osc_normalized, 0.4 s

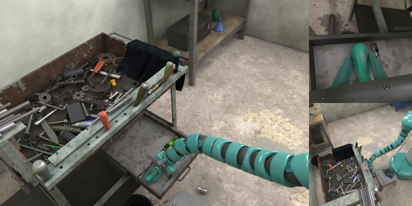R 754 20 26, 38 58 -72, 89 -3 45, 36. Camera 261 434 1136, 51 -51 -69, -76 -65 -8

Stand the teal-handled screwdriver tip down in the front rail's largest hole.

[-0.001, 0.000, -0.001, 0.002, 0.007, -0.011, 0.45]
